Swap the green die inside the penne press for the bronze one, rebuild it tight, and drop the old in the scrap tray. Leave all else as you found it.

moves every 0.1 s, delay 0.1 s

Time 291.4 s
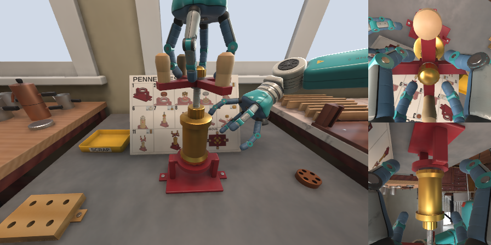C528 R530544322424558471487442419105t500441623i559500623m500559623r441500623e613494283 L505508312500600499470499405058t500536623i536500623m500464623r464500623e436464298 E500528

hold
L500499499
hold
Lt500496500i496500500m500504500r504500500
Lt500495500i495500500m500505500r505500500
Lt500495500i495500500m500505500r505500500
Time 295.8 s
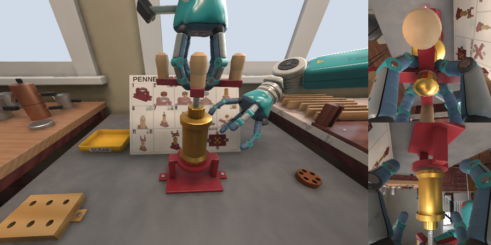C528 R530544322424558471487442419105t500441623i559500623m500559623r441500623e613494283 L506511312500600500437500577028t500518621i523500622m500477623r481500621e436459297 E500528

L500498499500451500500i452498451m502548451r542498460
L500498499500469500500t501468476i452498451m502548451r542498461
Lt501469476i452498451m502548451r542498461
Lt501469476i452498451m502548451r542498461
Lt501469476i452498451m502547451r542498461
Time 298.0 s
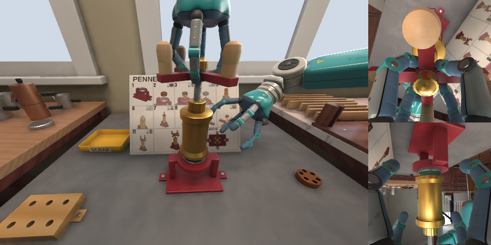C528 R530544322424558471487442420105t500441623i559500623m500559623r441500623e613494283 L505508312500600500402500521029t500519621i523500623m500477623r481500621e435455296 E500528

R512488503515491494500t500512500i488500500m500488500r512500500 L500480499t501470478i452497449m503547449r541496464
R517483505522486490500i488500500m500488500r512500500 L500466498t501470478i452497449m503547449r540496464
R519481506523483488500t500507500i488500500m500488500r512500500 L500454498t501470479i452497450m503547450r540496465
R520481506522481488500t500504500i488500500m500488500r512500500 L490455499t501470479i452497450m503547450r540496465
R520481506521480487500t500504500i488500500m500488500r512500500 L469469500t501470479i452497450m503547449r540496465
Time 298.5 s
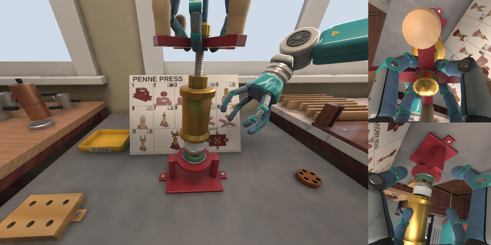C528 R538538325440577477501472404078t500453623i545500623m500545623r455500623e615485284 L505493312500600500402500521029t500519621i523500623m500477623r481500621e436449295 E500528

R515481505520480486500t500506500i488500500m500488500r512500500 L452484501t501470478i452497449m503547449r540496465
R507480503518479486500t500509500i488500500m500488500r512500500 L445493501t501470478i453497449m503547449r540496465e450505497
R498483498516477485500t500512500i488500500m500487500r512500500 L446496501t501470479i453497449m503547449r540496465e450507494
R485490493515477485500t500512500i489500500m500489500r511500500 L447496501t501470479i453497449m503547449r540496465e451504489
R476496489513477484500t500512500i494500500m500494500r505500500 L446496501t501470479i453497450m503547449r540496466e453503485
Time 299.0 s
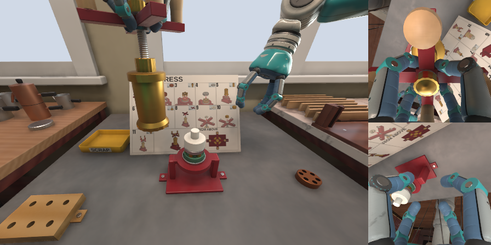C528 R543529327471595488539500408048t500465623i528500624m500527624r473500623e613471286 L478489313500600500402500521029t500519621i523500622m500477622r481500621e413447292 E500528

R473497488511476483500t500509500r502500500 L446498501t501471479i453497449m503547449r540496466e454504482
R470498487509479485500t500510497i484500494m500484494r515500494 L447501501t501471479i453497449m503547449r540496466e456506480
R465499484506485489500t500502500i498500500m500498500r503500500 L449508501t501471479i453497449m503547449r540496466e459510479
R460499482503491494500t500509497i488500495m500487495r512500495 L453517500t501471479i453497449m503547449r540495466e463511478
R455498481502496498500t500521489i474500483m500475483r525500484 L459527500t501471480i453497450m503547449r540495467
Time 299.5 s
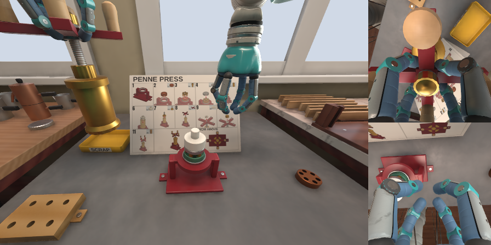C528 R528529321498600499569500427024t500478622i516500621m500516621r484500621e595465295 L452492314500600500402500521029t500519621i523500622m500477622r481500621e388451282 E500528

R457498482t500500501i505500502m500505502r495500502 L467536500t501471480i453497450m503547449r540495467
R465499485500501500500 L477543500t501471480i453497449m504547449r540495467
R477499489m500514506 L486545499t501471480i453497449m504547449r540495467
R490498494 L494546499t501471480i453497449m504547449r539495467
L498540499t501471480i453497449m504547449r539495467
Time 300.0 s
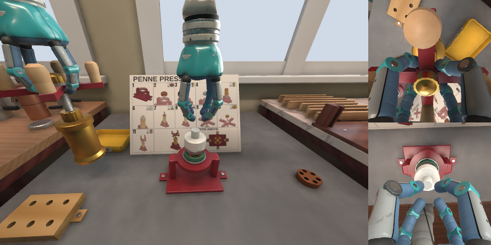C528 R507529313500600500571500429026t500480623i519500623m500519623r481500623e577465298 L435517315500600500402500521029t500519621i523500622m500477622r481500621e376461274 E500528

L500531498t501471480i453497449m504547448r539495467
L501518498t501471480i453497449m504547448r539495467
L501506498t501471480i453497449m504547448r539495467
Lt501471480i453497449m504547448r539495467
Lt502472481i453497449m504547448r539495468
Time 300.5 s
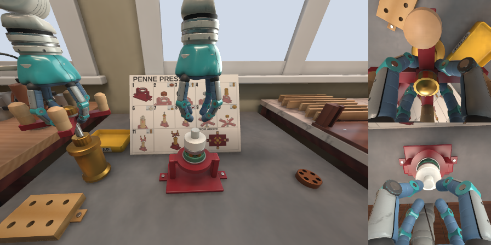C528 R507529313500600500571500429029t500479623i521500623m500521623r479500623e577465298 L434531315499600500402499521029t500519621i523500622m500477622r481500621e375469275 E500528

Lt502472481i453497449m504547448r539495468
Lt502472481i453497449m504547448r539495468
Lt502472481i453497449m504547448r539494468
L501494499t502472481i453497449m504547448r539494468
Lt502472481i453497449m504547448r539494468
Lt502472481i453497449m504547448r539494468
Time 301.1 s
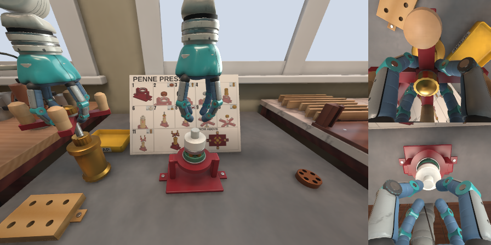C528 R507529313500600500571500429029t500479623i521500623m500521623r479500623e577465298 L435531315499600500402499521029t500519621i523500622m500477622r481500621e375469275 E500528

L500495498t502472482i453497449m504547448r539494469
Lt502472482i453496449m504547448r538494469
Lt502472482i453496449m504547448r538494469
L501497499t502472481i453496449m504547448r538494469
L501499499t502472481i453496448m504547447r538494469
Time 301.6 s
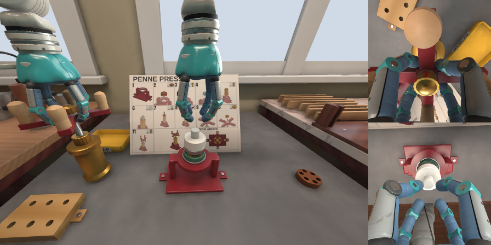C528 R507529313500600500571500429029t500479623i521500623m500521623r479500623e577465299 L435531315499600500402499521029t500519622i523500622m500477622r481500621e375469275 E500528

R500499499 L500500499t502472482i453496449m504547448r538494470
L500500498t502472482i453496449m504547448r538494470
L500500498t502472482i453496449m504547448r538494470
L500500499t502472482i453496449m504547448r538494470
L500502498t502472482i453496449m504547448r538494470
L500495498t502472482i453496449m504547448r538493470
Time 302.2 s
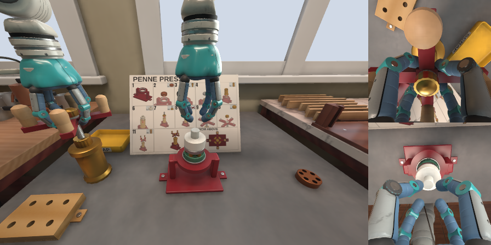C528 R507529313500600500571500429029t500479623i521500623m500521623r479500623e576465299 L435533315499600500402499521029t500519622i523500622m500477622r481500621e375470275 E500528

Lt502472482i453496449m504547448r538493470
L501496499t502472482i453496449m504547448r538493470
Lt502472482i453496449m504547448r538493470
Lt502473482i453496449m504547448r538493470
Lt502473482i453496449m504547448r538493470
R500502498 L500496499500500499500t502473482i453496449m504547448r538493470
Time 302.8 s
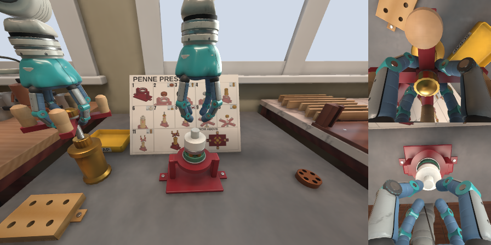C528 R507529313500600500571500429029t500479623i521500623m500521623r479500623e576465299 L435533314499600500402499521029t500519622i523500622m500477622r481500622e375470275 E500528

R499513497 Lt502473482i453496449m504547448r538493470
R498521496 Lt502473482i453496449m504547448r538493470
R498522497 Lt502473482i453496449m504547448r538493470
R499517498 Lt502473482i453496449m504547448r538493470
R501508498 Lt502473482i453496448m504547448r538493470
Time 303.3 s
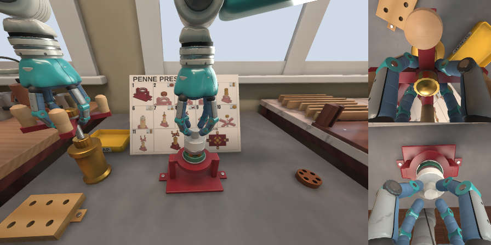C528 R506538312500600499571500429029t500479623i521500623m500521623r479500623e575469299 L435533314500600500402500521029t500519622i523500622m500477622r481500622e375470275 E500528

Lt502473482i453496448m504547448r538493470
R500498499 Lt502473482i453496448m504547448r538493470
Lt502473482i453496448m504547448r538493470
R500499499 Lt502473482i453496448m504547448r538492470
R500501499 Lt502473482i453496448m504547448r538492470
R500503498 Lt502473482i453496448m504547448r538492470
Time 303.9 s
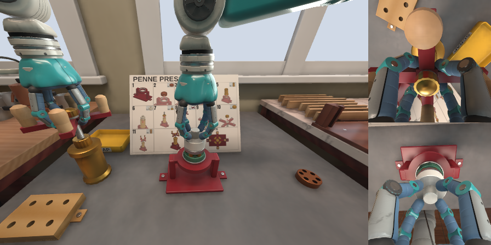C528 R507540312500600500571500429029t500479623i521500623m500521623r479500623e575471299 L435533314500600500402500521029t500519622i523500622m500477622r481500622e375470275 E500528

R500503498 Lt502473482i453496448m504547448r538492470
R500503499 Lt502473482i453496448m504547448r538492470
R500498499 Lt502473482i453496448m504547448r537492470
Lt502473482i453496448m504547448r537492470
Lt502473482i453496448m504547448r537492471
Lt502473482i453496448m504547448r537492471
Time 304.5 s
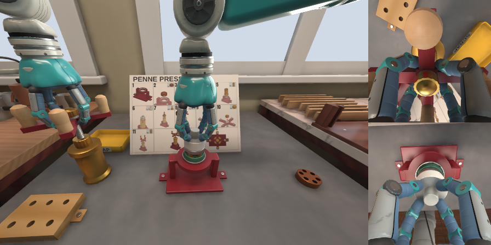C528 R506541312500600500571500429029t500479623i521500623m500521623r479500623e575472299 L435533314500600500402500521029t500519622i523500622m500477622r481500622e375470275 E500528

Lt502473482i453496448m504547448r537492471
Lt502473482i453496448m504547448r537492470
R501499499t500505500i495500500m500495500r505500500 Lt502473482i453496448m504547448r537492470
Lt502473482i453496448m504547448r537492471
Rt500505500i494500500m500495500 Lt502473482i453496448m504547448r537492471
Rt500505500i494500500m500495500r505500500 Lt502473482i453496448m504547448r537492470
Rt500505500i494500500m500495500r505500500 Lt502473482i453496448m504547448r537492470
Rt500499500i499500500m500499500r505500500 Lt502473482i453496448m504547448r537492470
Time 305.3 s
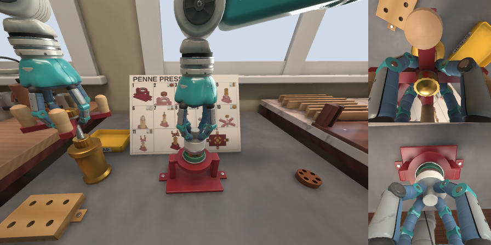C528 R507541312500600500571500429019t500484623i516500624m500517623r483500623e575472299 L435533314500600500402500521029t500519622i523500622m500477622r481500622e375470275 E500528

Rt500508495i487500493m500488493r511500494 Lt502473482i453495448m504547448r537492470
Rt500518489i473500483m500474483r524500484 Lt502473482i453495448m504547448r537492470
Rt500526482i464500470m500464471r534500472 Lt502473482i453495448m504547448r537492470
Ri464500469r534500471 Lt502473483i453495449m504547449r537492471
R501496497i464500470r533500472 Lt502473483i453495449m504547449r537492471
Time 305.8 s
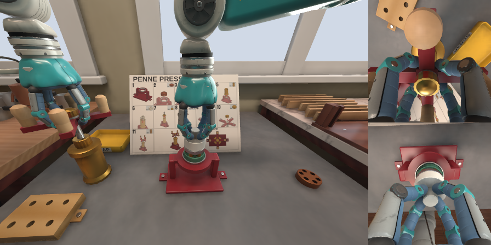C528 R507541312500600500571500429013t500488622i514500623m500514623r487500622e575472299 L435533314500600500402500521029t500519622i523500622m500477622r481500622e375470275 E500528

R505491494i465500471m500465471 Lt502473482i453495448m504547448r537492470
R512488488r533500473 Lt502473482i453495448m504547448r537492470
R522491478 Lt502473482i453495448m504547448r537492470
R530496469 Lt502473483i453495449m504547449r537492471
R534500465 Lt502473483i453495449m504547449r537492471
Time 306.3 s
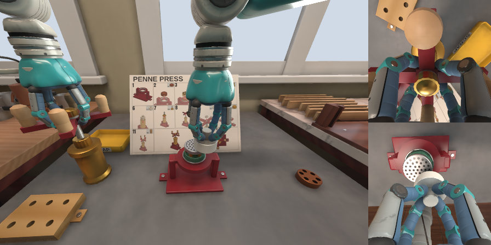C528 R514538305500600500571500429013t500488622i513500623m500515623r487500622e581469298 L435533314500600500402500521029t500519622i523500622m500477622r481500622e375470275 E500528

R535504464 Lt502473482i453495449m504547448r537492471
R534512465 Lt502473482i453495449m504547448r537492471
R529522470 Lt502473482i453495449m504547448r537492471
R520534479500500500500 Lt502473483i453495449m504547449r537492471
R511542488 Lt502473483i453495449m504547449r537492471
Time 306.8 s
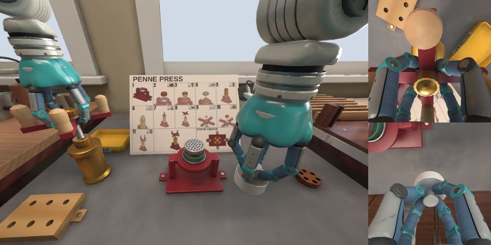C528 R530544289500600500571500429013t500488622i513500623m500515623r487500622e599471294 L435533314500600500402500521029t500519622i523500622m500477622r481500622e375470275 E500528

R505544495 Lt502473482i453495449m504547448r537492471
R501540498 Lt502473482i453495449m504547448r537492471
R500530499e495519499 Lt502473482i453495449m504547448r537492471
R500519500e498512499 Lt502473482i453495449m504547448r537492471
R500508499e499505500 Lt502473482i453495449m504547448r537492471
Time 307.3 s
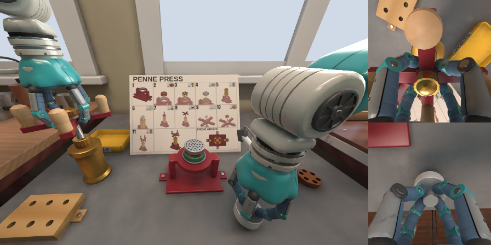C528 R533567285500600500571499429013t500488622i513500623m500515623r487500622e599486292 L435533314500600500402500521029t500519622i523500622m500477622r481500622e375470275 E500528

Lt502473482i453495449m505547449r537492471
Lt502473482i453495449m505547448r537492471
Lt502473482i453495449m505547448r537492471
R500499499 Lt502473482i453495449m505547449r537492471
R500501500 Lt502473482i453495449m505547449r537492471
R500502499 Lt502473482i453495449m505547449r537492471
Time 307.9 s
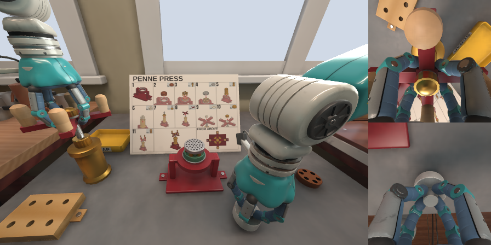C528 R533568285500600500571500429013t500488622i513500623m500515623r487500622e599487292 L435532314500600500402500521029t500519622i523500622m500477622r481500622e375470275 E500528

R500502499 Lt502473482i453495449m505547449r537492471
R500503499 Lt502473482i453495449m505547449r537492471
R500503499 Lt502473482i453495449m505547449r537492471
R500498499 Lt502473482i453495449m505547449r537492471
Lt502473482i453495449m505547449r537492471
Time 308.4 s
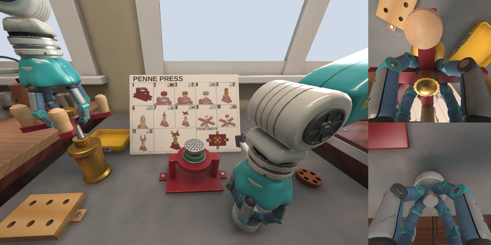C528 R533570286500600500571500429013t500488622i513500623m500514622r487500622e598488292 L435532314500600500402500521029t500519622i523500622m500477622r481500622e375470275 E500528

Lt502473482i453495449m505547449r537492471
Lt502473482i453495449m505547449r537492471
Lt502473482i453495449m505547449r537492471
Lt502473482i453495449m505547449r537492471
R501499499t500520487i468501476m501468477r529501478 Lt502473482i453495449m505547449r537492471
Rt500509495i485501492m500485492r514501492 Lt502473482i453495449m505547449r537492471
Rt500499500i501500500m500501500r499500500 Lt502473482i453495449m505547449r537492471
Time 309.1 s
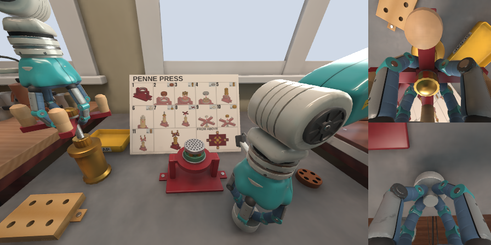C528 R533570285500600500571500429013t500488622i513500623m500514623r487500622e599488292 L435532314500600500402500521029t500519622i523500622m500477622r481500622e375470275 E500528

Rt500498500i502500500m500502500r499500500 Lt502473482i453495449m505547449r537492471
R500499499t500498500i503500500m500503500r498500500 Lt502473482i453495449m505547449r537492471
Rt500497500i503500500m500503500r497500500 Lt502473482i453495449m505547449r537492471
Rt500489500i511500500m500510500r489500500 Lt502473482i453495449m505547449r537492471
Rt500481500i522500499m500519500r479500500 Lt502473482i453495449m505547449r537492471
Rt500480500i522500500m500520500r477500500 Lt502473482i453495449m505547449r537492471
Ri515500500m500517500r479500500 Lt502473482i453495449m505547449r537492471
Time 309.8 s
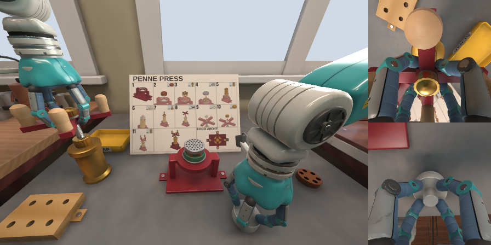C528 R533570285500600500571500429037t500475623i525500623m500525623r476500622e599488292 L435532314500600500402500521029t500519622i523500622m500477622r481500622e375470275 E500528

Rt500493500i506500500m500508500r490500500 Lt502473482i453495449m505547449r537492471
Rr498500500 Lt502473482i453495449m505547449r537492471
R500498499 Lt502473482i453495449m505547449r537492471
R500488499 Lt502473482i453495449m505547449r537492471
R501474499 Lt502473482i453495449m505547449r537492471
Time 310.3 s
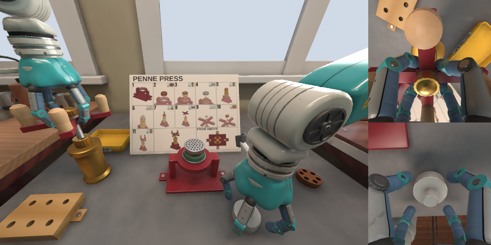C528 R533570285500600500571500429065t500461623i539500623m500540623r459500623e599488292 L435532314500600500402500521029t500519622i523500622m500477622r481500622e375470275 E500528

R501460499 Lt502473482i453495449m505547449r537492471
R498451500 Lt502473482i453495449m505547449r537492471
R492450507 Lt502473482i453495449m505547449r537492471
R483454516e488470506 Lt502473482i453495449m505547449r537492471
R473467525e477478509 Lt502473482i453495449m505547449r537492471
